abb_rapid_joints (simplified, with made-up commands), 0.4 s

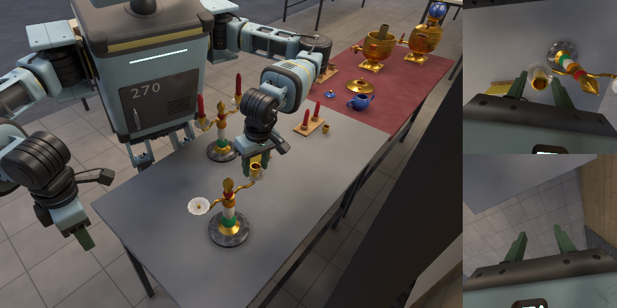R joints 103 55 -74 99 -92 101 -55, 497 -323 1042, 1 -1 -100, 99 14 1, 54. L joints 109 32 -92 102 90 -88 -111, 472 124 983, 0 1 -100, -2 -100 -1, 49. Torso joints 466. Base. Camera 932 -219 1565, -64 37 -68, 50 87 0
T_ROB_R: MoveAbsJ [102.8,54.9,-74.0,99.3,-92.4,101.4,-54.5], v10, fine, tool0;
T_ROB_R: g_MoveTo 54.3;
T_ROB_L: MoveAbsJ [109.0,31.5,-92.5,101.8,89.6,-88.3,-110.6], v10, fine, tool0;
T_ROB_L: g_MoveTo 49.4;
Set_torso [465.8];
Set_base [0.0,0.0,0.0];

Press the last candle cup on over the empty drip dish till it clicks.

T_ROB_R: MoveAbsJ [102.7,54.8,-74.0,99.3,-92.4,101.5,-54.5], v10, fine, tool0;
T_ROB_L: MoveAbsJ [110.9,38.8,-90.4,107.9,91.7,-91.0,-109.5], v150, fine, tool0;
Set_base [0.1,0.1,0.0];
